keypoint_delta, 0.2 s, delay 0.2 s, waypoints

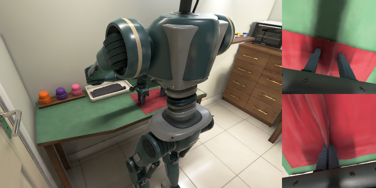R 169 620 936, 0 100 0, -49 0 87, 2. L 15 620 846, -2 100 -1, -50 0 86, 40. Base. Camera 1374, 1 55 84, 100 -2 0

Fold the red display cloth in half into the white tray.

R500503499504501496500501504 L500503499501498501496500508
